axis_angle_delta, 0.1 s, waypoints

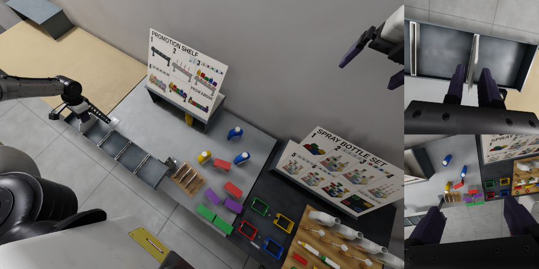R 629 -123 1519, 0 0 -100, 0 -100 0, 94. L 184 701 1102, -34 0 -94, -1 100 0, 24. Base. Head 34 69. Camera 206 32 1799, 30 21 -93, 57 -82 0

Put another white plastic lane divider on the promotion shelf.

right position: 0.0 0.0 -0.1
left position: 0.7 -5.2 2.2; rotation: -0.76 0.57 -0.33 0.3
base: 0.0 0.0 0.0
head: -0.6 -0.6
